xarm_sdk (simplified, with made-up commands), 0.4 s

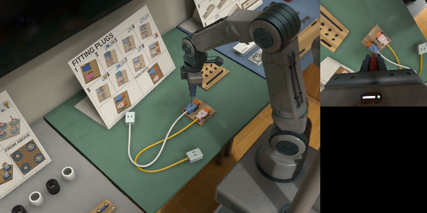R 449 -14 876, 0 0 -100, -73 68 0, 20. Base. Camera -127 784 1932, 44 -48 -76, -75 -66 -2
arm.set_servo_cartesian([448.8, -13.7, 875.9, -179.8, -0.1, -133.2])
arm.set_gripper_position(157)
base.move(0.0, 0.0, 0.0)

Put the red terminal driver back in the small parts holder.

arm.set_servo_cartesian([450.9, -18.8, 883.9, -179.7, -0.1, -127.4])
arm.set_gripper_position(112)
